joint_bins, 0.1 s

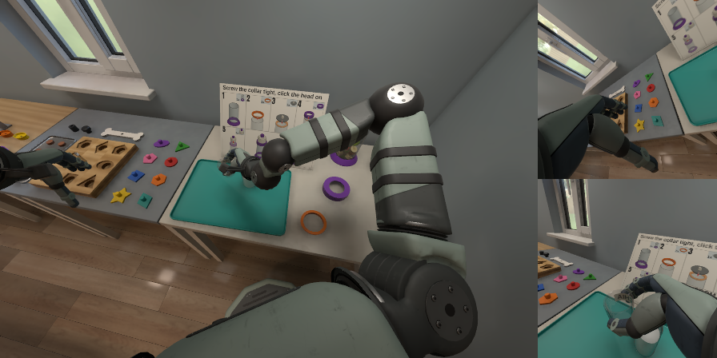R joints 114 30 66 126 51 48 33, 515 -26 173, 34 62 -71, 92 -39 11, 38, tips 13 13 104, 20 64 105, 5 63 105, -8 36 47. L joints 161 54 47 118 69 -11 -31, 462 280 299, 0 -1 -100, -100 0 0, 81, tips 13 10 103, 18 -89 104, 3 -89 105, -11 -90 102. Torso joints 669. Base. Head -20 54. Camera 123 -24 613, 55 -20 -81, -34 -94 0

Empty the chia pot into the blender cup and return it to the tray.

118 117 128 120 122 136 128 73 128 128 128 128 128 128 128 128 128 128 128 128 128 128 128 128 128 128 128 255 128 128 128 128 128 128 128 128 128 128 128 128 128 128 128 128 128 128
